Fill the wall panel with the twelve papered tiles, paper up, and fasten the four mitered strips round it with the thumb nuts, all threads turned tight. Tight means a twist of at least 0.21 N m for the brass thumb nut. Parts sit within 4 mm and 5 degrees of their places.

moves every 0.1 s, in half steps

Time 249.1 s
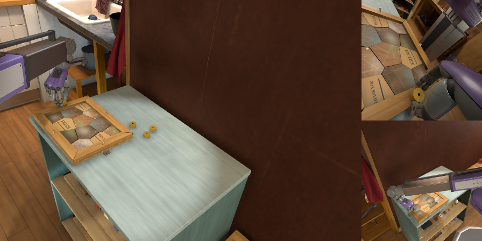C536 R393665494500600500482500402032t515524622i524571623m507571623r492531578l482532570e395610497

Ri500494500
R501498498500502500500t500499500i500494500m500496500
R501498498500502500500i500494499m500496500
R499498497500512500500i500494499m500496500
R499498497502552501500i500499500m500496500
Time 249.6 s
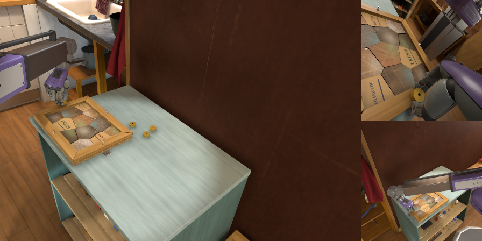C536 R393666493500600500479500402025t515524622i524563623m507565623r492531578l482532570e396610497

R501498498503596499500i500501500m500496500
R500498500502624501500t500503500i499500500m499500500
R500498500499632502500t500507499i499497500m499497499r500499498l501500499
R500498500501634503500t501512497i499494499m499496498r500499496l501499496
R501498498502634501500t502513497m500494498l502499496
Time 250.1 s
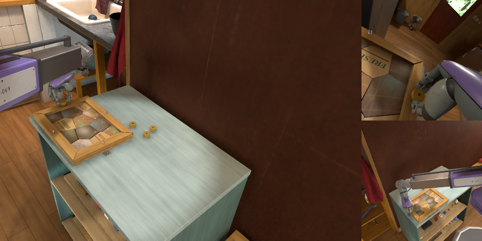C536 R393666494501600500408500462022t515526622i524563623m506564623r492531577l482532569e414609483

R501498498502632501500t502513496i499493498m500492497r500499496l502499496
R501498498502632501500r500499496l502500496
R503498499502630501500r500499496l501499496
R503498499503632499500t502512497r500499496l501499496
R503498497503626499500r500499496l501499496
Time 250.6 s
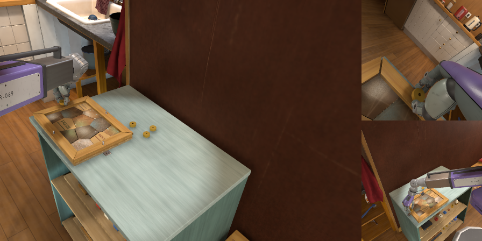C536 R393666494500600498425501566021t515527622i524562623m506563623r492529571l483530562e413609455

R502496496503620499500i499493499r500499496
R502496496503610499500r500499496l500500498
R502496496503602497500r500499496l500501498
R501498498503596497500
R500498496502598496500
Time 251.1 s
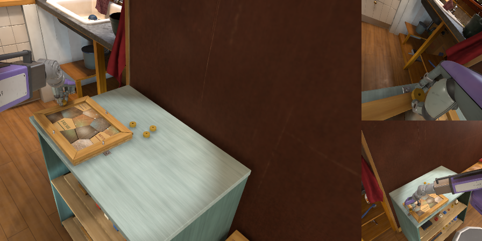C536 R394666494499600499508501600021t515528622i524563623m506564623r492528566l483530558e396608442

R502498496501602498500m499491497r500500497l500501499
R502498496501608498500
R502498496499620497500
R502496496499628497500
R500496496499632497500
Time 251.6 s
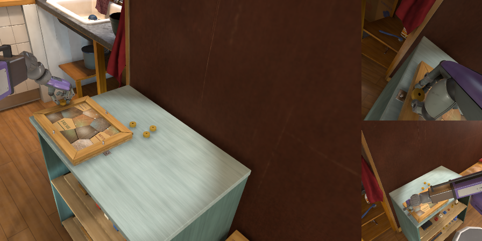C536 R394666494498600500586501551021t515528622i524563623m506564623r492528564l483531556e377608452

R500496496499634497500
R499498497497632497500
R499498497496632498500
R499496497497630501500
R499496497497632501500
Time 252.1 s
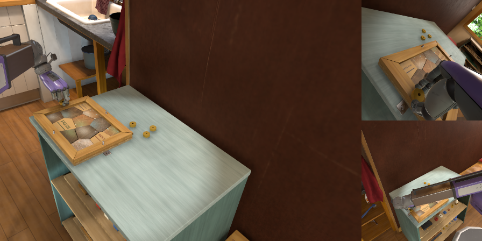C536 R394666494500600502583501444021t516527622i524562623m506563623r492528564l483531556e373609481

R499496497497632501500
R499496497497608501500
R498496499497560501500
hold
Rt500511497m500494498r499501498
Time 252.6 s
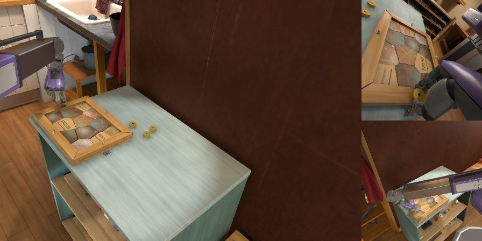C536 R394666493500600500525500403021t515527622i524562623m506563623r492528564l483531556e385610494

Rt500513496m500493497
Rt500510497i499495499m500494498r500501499
Rt500504499i499498500m500498499r501500500
Rt500499500i500501500m499500500
R500496500500498500500m500501500r500499500
R500496500500492500500t500499500i500501500
R501498498500452500500t500499500m500501500
R501498498502406501500t500497500i500502500m500502499
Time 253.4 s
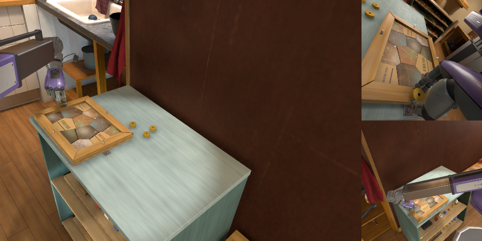C536 R394666494500600500536500407025t515525622i524564623m506565623r493528564l483531556e382610493

R501498498500376500500t500495500i500510500m500507499r500500503l500500503
R501498498501368498500t500496500i500511500r499502508l499500505
R501498498501368498500t500499500i499507499l500500506
R501498498501368498500t500501500i499500500r499502508l500500509
R501498498501368498500t500502500r499502507l500501509
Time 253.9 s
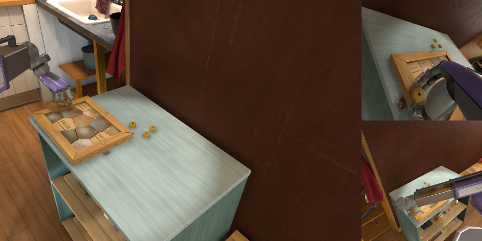C536 R394666494499600500599501487036t515522622i524574623m506572623r492530572l483531563e371609469

R501498498503366499500i500498500m501500500r500501503l500500505
R499498497502368501500r500501503l500501504
R499496497502368501500
R501496498503378499500
R501496498504388500500l500501502
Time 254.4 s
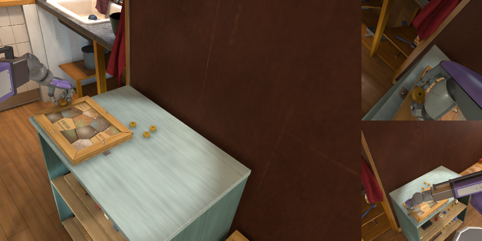C536 R393666494500600499556501583034t515523622i524572623m507572623r491531578l482532569e384608445

R501498498502396501500
R503498499502402501500
R504498500502404501500
R503498499502400501500
R503496499501394503500
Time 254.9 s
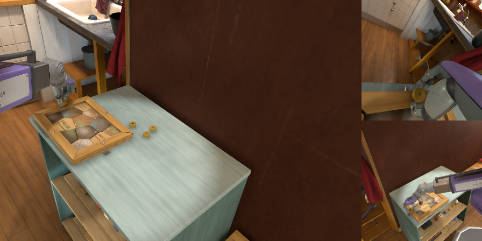C536 R393666494501600499475501597034t515523622i524572623m507572623r491531579l482532570e402608444

R501496498501384503500
R500498500501378503500
R500498500501372503500
R502498501499368502500
R503498499499368502500
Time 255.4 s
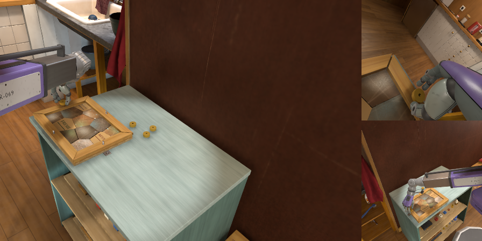C536 R393666494501600501404501528034t515523622i524572623m507572623r491531579l482532570e417609465

R503498499497366501500
R503496497497366501500
R503496499497368501500
R501498498497368501500
R501498498498366499500
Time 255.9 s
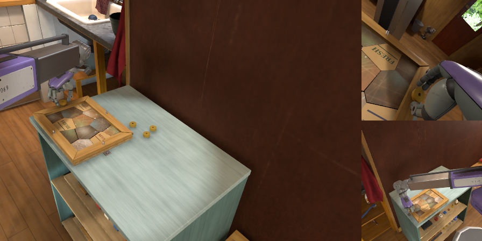C536 R393666494500600501434501425034t515523622i524572623m507572623r491531579l482532570e408610491

R501498498496384498500
R498496499496426498500
hold
R501498498501494498500
hold
